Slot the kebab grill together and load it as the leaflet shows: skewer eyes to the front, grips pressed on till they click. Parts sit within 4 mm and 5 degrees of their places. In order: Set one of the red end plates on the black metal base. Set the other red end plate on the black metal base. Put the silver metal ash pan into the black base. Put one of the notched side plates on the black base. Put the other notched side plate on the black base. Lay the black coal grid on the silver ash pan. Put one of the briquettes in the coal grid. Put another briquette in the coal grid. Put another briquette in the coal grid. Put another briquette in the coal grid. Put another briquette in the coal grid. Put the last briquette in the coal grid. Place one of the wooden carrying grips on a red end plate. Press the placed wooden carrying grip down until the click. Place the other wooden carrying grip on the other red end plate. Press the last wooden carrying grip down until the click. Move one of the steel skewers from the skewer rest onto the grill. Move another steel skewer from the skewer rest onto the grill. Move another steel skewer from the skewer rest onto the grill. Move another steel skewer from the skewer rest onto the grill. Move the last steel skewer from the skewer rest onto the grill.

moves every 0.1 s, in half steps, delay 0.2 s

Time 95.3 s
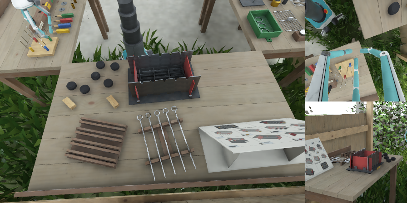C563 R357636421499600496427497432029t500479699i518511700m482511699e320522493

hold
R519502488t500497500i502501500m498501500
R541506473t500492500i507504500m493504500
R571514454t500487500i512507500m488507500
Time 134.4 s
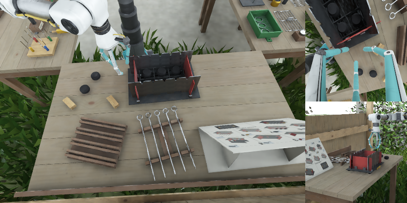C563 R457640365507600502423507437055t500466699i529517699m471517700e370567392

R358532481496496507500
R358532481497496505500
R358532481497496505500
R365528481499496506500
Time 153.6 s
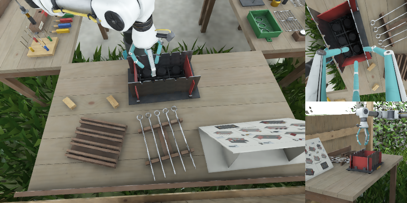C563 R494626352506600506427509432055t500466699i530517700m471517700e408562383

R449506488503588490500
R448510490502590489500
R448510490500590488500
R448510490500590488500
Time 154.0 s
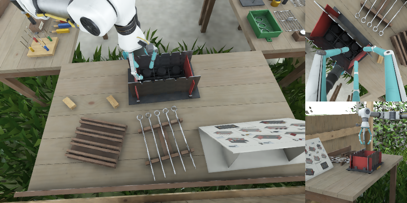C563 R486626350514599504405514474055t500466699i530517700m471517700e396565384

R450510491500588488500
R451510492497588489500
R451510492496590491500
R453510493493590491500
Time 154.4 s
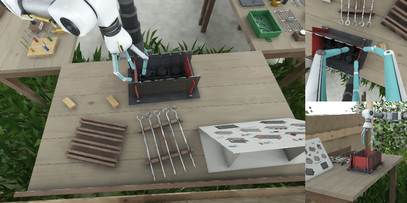C563 R478628347520598496404521521055t500466699i530517700m471517700e383567387

R454508491493590491500
R454508491492590493500e458494517
R456508492491590492500
R456510492490590494500
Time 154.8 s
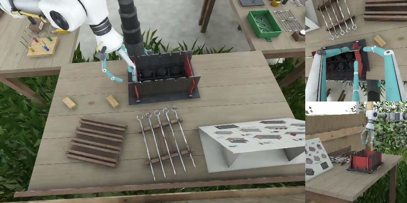C563 R470630344520596483426526562055t500466699i530517700m471517700e374568391

R457510493489588496500
R457510491490588497500
R458510489489588498500
R459512490488590500500
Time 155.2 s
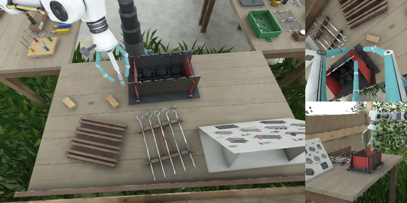C563 R463632342513595470464532587055t500466699i530517700m471517700e370567392

R459514490488590500500
R460520488489590503500
R460526486489590503500
R461538487490588506500
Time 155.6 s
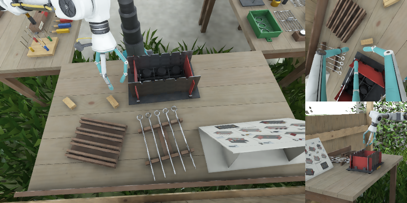C563 R455634339497593463508538592055t500466699i530517700m471517700e372568392

R463548488490584506500
R468564488491572507500
R473576491491560507500e541534494
R481576493494542506500
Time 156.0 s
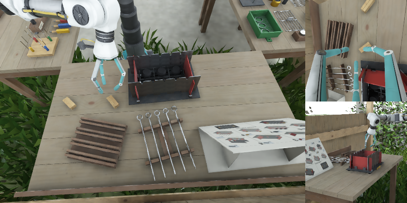C563 R447639337478590464548543577055t500466699i530517700m471517700e379571389

R489566498
R496544500499512502500
hold
hold
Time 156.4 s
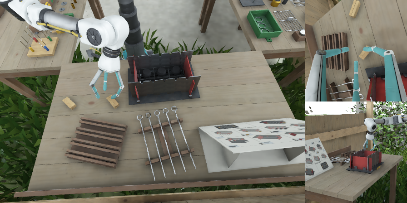C563 R443651335466589469566547559055t500466699i530517700m471517700e384576389

hold
R502498504
hold
hold
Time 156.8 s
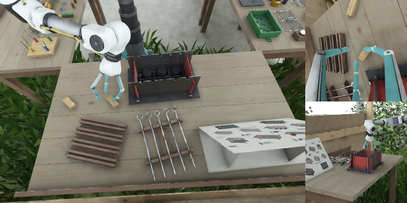C563 R442654335465588470567547558055t500466699i530517700m471517700e385578389

hold
R501508503t500494500i505503500m495503500
R500518504t500489500i510506500m490506500
R500534504t500485500i513508500m486508500
R500542504498498499500t500486500i513507500m487507500
R501546503
R501548503i504502500
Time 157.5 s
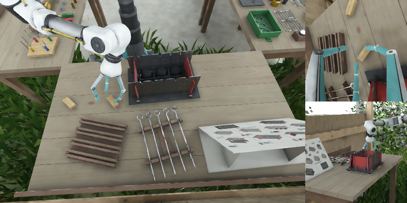C563 R442657336465588470567547558078t500454699i539523700m461523700e385579389

R501546503
R501542503
R501536503
R500528504
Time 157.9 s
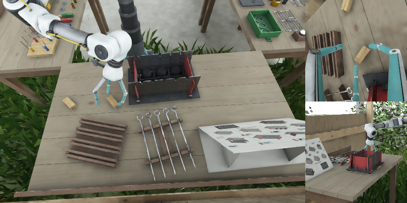C563 R442664336465588469567547558095t500446699i547527700m453527700e386582390

R501518503
hold
hold
hold
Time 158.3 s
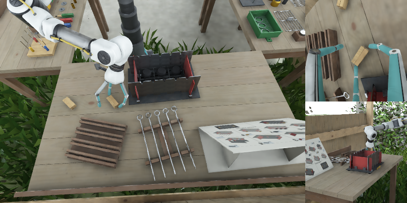C563 R442670336465588469567547558095t500446699i547527700m453527700e386585390

hold
Rt500509500i492496500m508496500
hold
Rt500508500m508496500
Rt500507500m507496500
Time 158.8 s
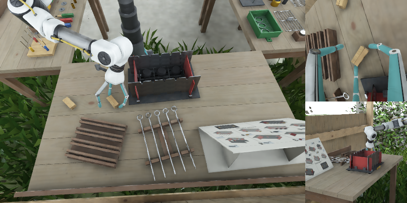C563 R442670336465589469567547558091t500448699i545526700m455526700e387585390

Rt500506500i497499499m508496499
Rt500505500m508496499
Ri496499500m508497499
Rm509498499
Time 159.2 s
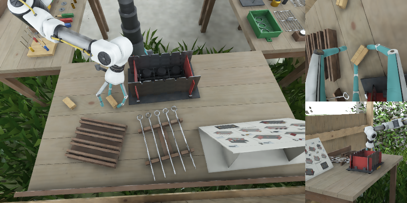C563 R442670336465588469567547558075t500460699i542523700m462521700e387585390

Rm509499499
Rm509500499
hold
hold
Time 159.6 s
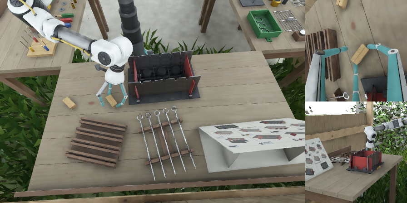C563 R442670336465588469567547558072t500462699i544523700m465519699e387585390

R501478503
R501456503
R501424503
R502400504
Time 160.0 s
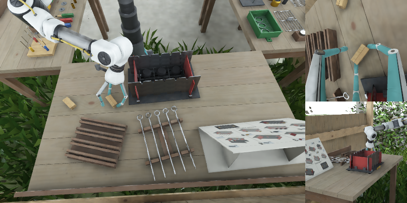C563 R442670336465588469567547558073t500462699i544523700m465520699e387585390

R504378505504502498500
R506366506506504494500
R510360511512508488500
R515362514517512480500
